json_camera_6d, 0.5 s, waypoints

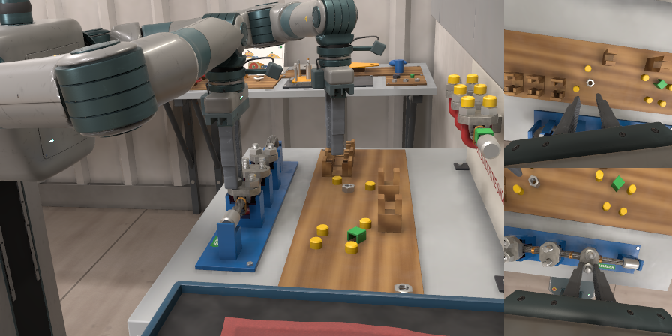R -33 20 1049, 6 95 32, -21 33 -92, 24. L 170 -46 1176, 5 94 32, 7 32 -94, 38. Camera 447, -6 -94 -33
{"right": {"position": [-0.033, 0.020, 1.049], "rotation": [0.975, 0.012, -0.222, -0.214, 0.326, -0.921], "gripper": 0.024}, "left": {"position": [0.170, -0.046, 1.176], "rotation": [0.997, -0.068, 0.048, 0.068, 0.320, -0.945], "gripper": 0.038}}

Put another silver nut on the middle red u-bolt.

{"right": {"position": [-0.034, 0.020, 1.049], "rotation": [0.860, 0.117, -0.497, -0.507, 0.305, -0.806], "gripper": 0.000}, "left": {"position": [0.204, 0.007, 1.185], "rotation": [0.985, -0.108, 0.135, 0.162, 0.309, -0.937], "gripper": 0.038}}
